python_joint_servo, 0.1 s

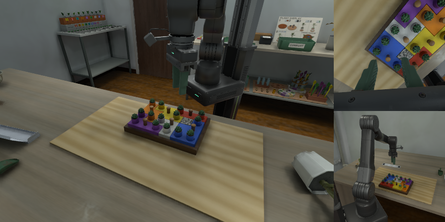R joints -45 31 83 0 67 54, 449 302 230, 0 0 -100, -14 -99 0, 41. Torso joints 416. Base. Camera 715 707 454, -40 -74 -54, -88 48 0
arm.servo_j([-0.792, 0.533, 1.443, -0.002, 1.164, 0.936])
arm.gripper.move(0.041)
torso.move(0.416)
base.move(0.000, 0.000, 0.000)

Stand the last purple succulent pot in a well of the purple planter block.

finish()
